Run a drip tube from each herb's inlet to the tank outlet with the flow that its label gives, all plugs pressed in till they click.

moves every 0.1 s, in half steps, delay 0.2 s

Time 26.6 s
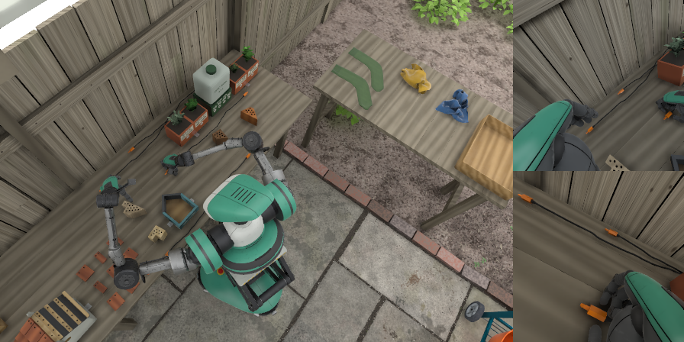C565 R416921443486597482421500561018t517524607i517570608m506544575r490540566l479539560e524852452 L386842384518597513559500419096t515512623i521394624m504394625r487393622l472396602e398856300

R500498500t501500500
hold
hold
hold
hold
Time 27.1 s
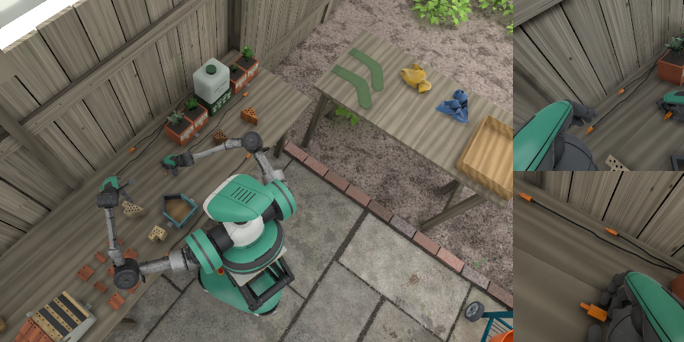C565 R416921443486597482421500561018t517524606i517570607m506544575r490540566l479539560e524852452 L386842384518597513559500419096t515512623i521394624m504394625r487393622l472396602e398856300

R500498500t500505500i500495500
R500496500
hold
Ri501495500
Rt500501500i501495500
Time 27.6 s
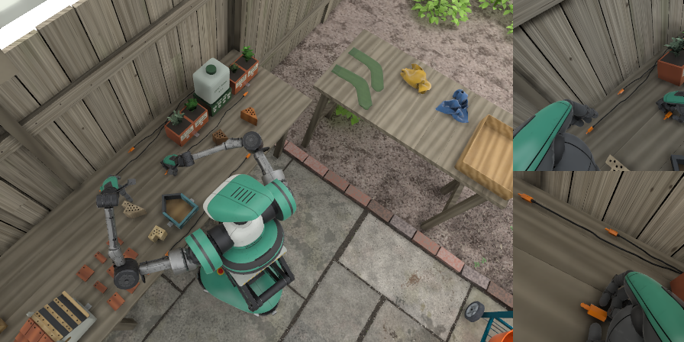C565 R416920443486597482421500561012t517528606i517566608m506544575r490540566l479539560e524852452 L386842384518597513559500419096t515512623i521394624m504394625r487393622l472396602e398856300

Rt500502500i501495500
Rt500503500i500495500
Rt500504500i500495500
Ri500495500
Rt500503500i500499500
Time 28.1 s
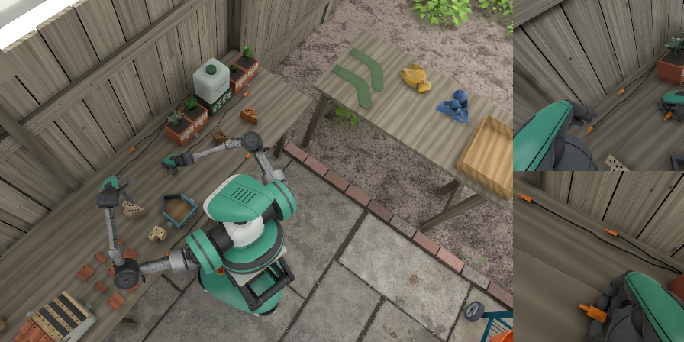C565 R416920443486597482421500561005t517531606i518559608m506544575r490540566l479539560e524852452 L386842384518597513559500419096t515512623i521394624m504394625r487393622l472396602e398856300

Rt501502498i501496497m500500499r500500499l500500499
Ri501496497m500500498r500501498
R502496500t500503498i501495498l500500498
R502488500m500500498
R500472500t500504498i501495498r500500499
R500454500t500505498i501494497m500500498r500500499l500501499
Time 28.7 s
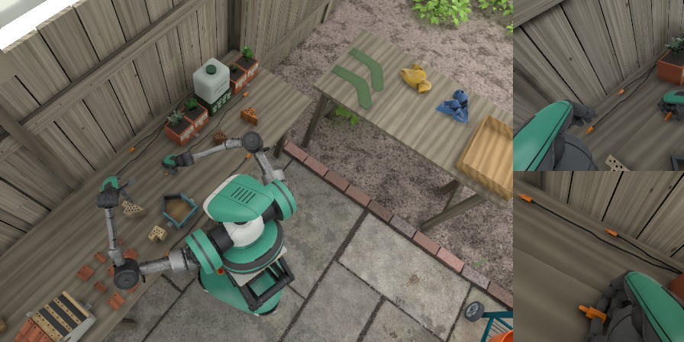C565 R416920443486597482421500561002t518533606i519557608m506544573r490541564l479539558e524851452 L386842384518597513559500419096t515512623i521394624m504394625r487393622l472396602e398856300

R500428496500498504500t500506498i501493497r500500498
R500404494501494510500
R499394492499490516500t500507497i501491496m500500499l500500499
R499394490497488518500t501508496i502491495
R499396490495488520500t500509495i502490494
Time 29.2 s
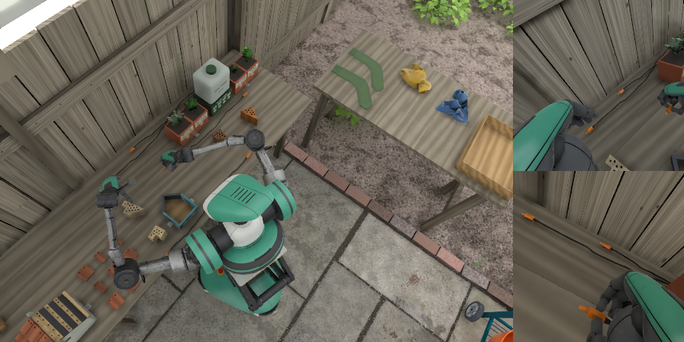C565 R416902443482597482419496559002t518534607i518557608m506544571r490541562l478540557e529845453 L386842384518597513559500419096t515512623i521394624m504394625r487393622l472396602e398856300

R499396488496488522500e532478506
R499396488494488525500t500511495i502489494m500500499r500500499e530478504
R501396488492488523500i502488493l501500499
R501394492492490523500t501512494m500500497r500501498l501501498
R503398492489490521500i500487492r500501498l501501498
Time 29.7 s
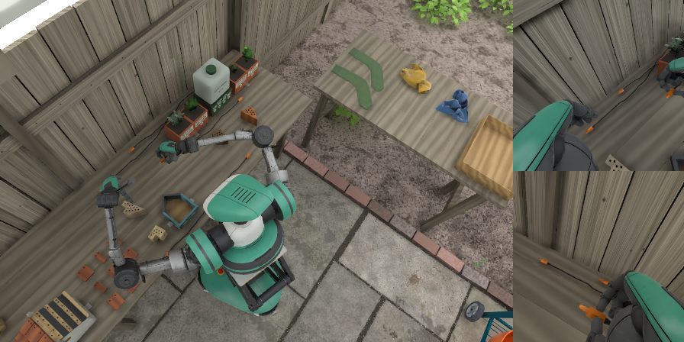C565 R415874439465590476416481551001t518534607i519556609m506544570r490541562l478540556e537839454 L386842384518597513559500419096t515512623i521394624m504394625r487393622l472396602e398856300

R503396492489490521500t502514492m500500497r500501497l500501498
R503396492487492519500i496488492m500500497l500500498
R506396494487494519500t503515492i499486491r500501498l500500498
R505398492485494519500
R505398492485494517500t503515491i503485489m500501498r500501498l500501498e504490496
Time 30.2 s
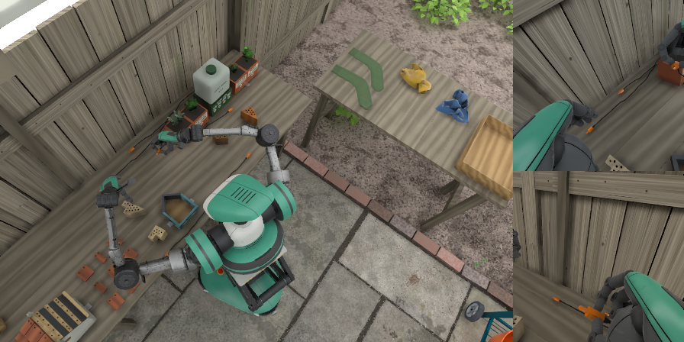C565 R415846437452580464416470546001t517534607i519556609m506544565r490542559l478541553e540838454 L386842384518597513559500419096t515512623i521394624m504394625r487393622l472396602e398856300

R505398492485494517500e499482492
R507396491483494515500t502517490i503484488
R507398491481496515500t502517490
R507398491481496515500
R507398491481498513500t502515492i503485490
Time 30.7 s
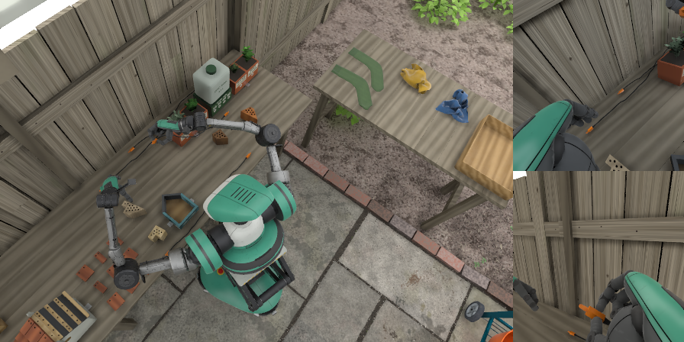C565 R416819434442566451419464546001t518534607i519556609m506545563r490543556l478542551e539834452 L386842384518597513559500419096t515512623i521394624m504394625r487393622l472396602e398856300

R507396489479498512500
R507398487479498512500
R507400489479498512500
R507400491477498512500
R507398489475500510500
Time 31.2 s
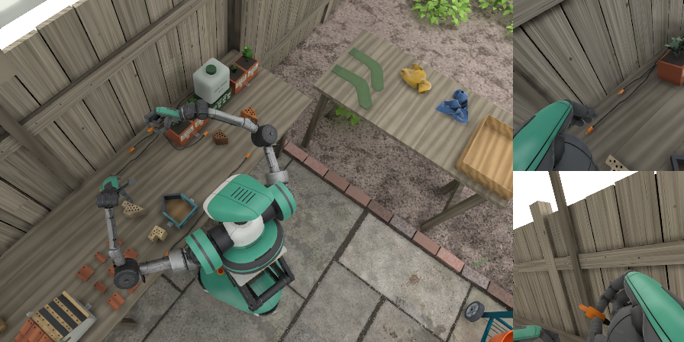C565 R417791431437549440423463551001t518534607i518556609m506545563r490543556l478542551e534829448 L386842384518597513559500419096t515512623i521394624m504394625r487393622l472396602e398856300

R507398487476500508500
R507398487476500508500
R507404489476500508500
R505422492480500505500t502517490i504484488r499501499
R504442494484500505500t501515492i503485490
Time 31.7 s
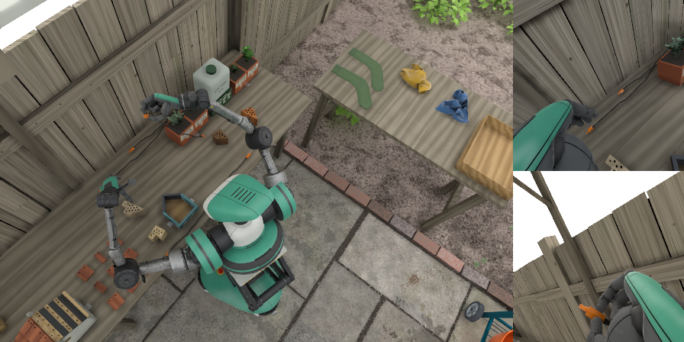C565 R419763428434529431425468558001t518534607i518556609m506545563r490543556l478542551e526819437 L386842384518597513559500419096t515512623i521394624m504394625r487393622l472396602e398856300

R502468496
hold
Rt502515492i503485489
hold
hold
